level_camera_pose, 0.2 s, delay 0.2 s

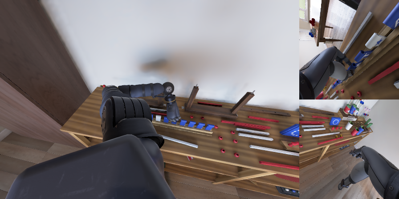R 501 310 -112, 0 100 0, 94 0 34, 96, tips 15 -12 123, 21 106 124, 4 106 125, -13 107 122, -28 104 102. L 168 563 370, 51 85 12, 20 -25 95, 4, tips 15 -32 124, 16 -59 126, 7 -44 68, -10 -40 61, -21 -40 55. Base. Head 70 46. Camera 1487, 0 72 70, 100 0 0
R625578222500600500594500534096t500500500i500500500m500500500r500500500l500500500 L542641343551585512520475595004t500500500i500500500m500500500r500500500l500500500 B500500500 E500500

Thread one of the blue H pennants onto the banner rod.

L542638343551585512520475595000t500494499i501508497m500500497r500499498l500500498 E499500
